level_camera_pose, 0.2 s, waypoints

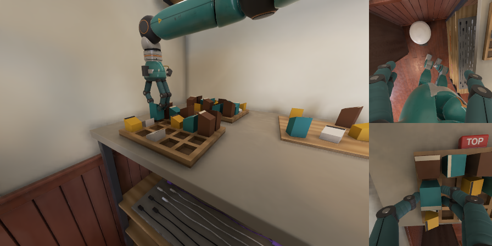R -104 95 458, 0 100 0, 82 1 -58, 33, tips 0 -25 145, 12 25 147, -12 25 147. L -236 -89 15, -1 100 1, 71 0 70, 126, tips 0 75 145, 12 -74 147, -12 -74 147. Base. Head -26 20. Camera 977, 0 34 94, 100 0 0
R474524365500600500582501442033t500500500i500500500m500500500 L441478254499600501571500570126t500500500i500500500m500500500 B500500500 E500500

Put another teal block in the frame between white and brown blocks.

R474527365500600500582500442019t500510498i500492498m500492498
